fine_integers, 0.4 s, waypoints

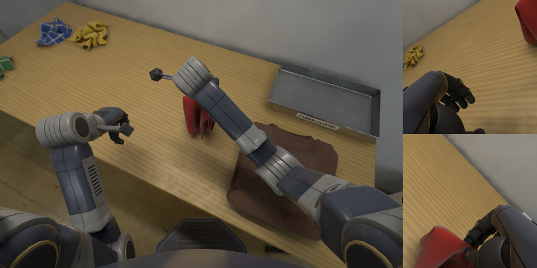R 528 7 967, 0 0 -100, 97 -23 0, 0, tips 12 45 122, 19 58 126, 3 58 127, -13 50 122, -28 52 109. L 408 246 947, 0 0 -100, -100 2 0, 40, tips 15 -19 124, 21 -74 125, 4 -74 125, -12 -75 121, -27 -77 109. Base. Head 0 60. Camera 100 1 1483, 50 0 -87, 0 -100 0
52768,725,96710,24654,19440,-31,0,1158,4501,12161,1869,5756,12571,305,5836,12674,-1282,5036,12202,-2804,5191,10895,40811,24602,94739,-21942,22453,-39,4004,1521,-1937,12435,2089,-7433,12518,416,-7449,12510,-1210,-7481,12150,-2739,-7699,10903,0,0,0,2,10503

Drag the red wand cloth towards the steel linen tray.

52671,1006,93794,24718,19484,-43,0,1989,7441,10474,1988,3492,11539,461,4405,11975,-1203,5056,12164,-2796,5189,10896,40806,24582,94746,-21941,22454,-41,3988,1507,-1969,12440,2090,-7436,12516,370,-7533,12514,-1207,-7484,12146,-2762,-7657,10964,-13,-11,2,-14,10505
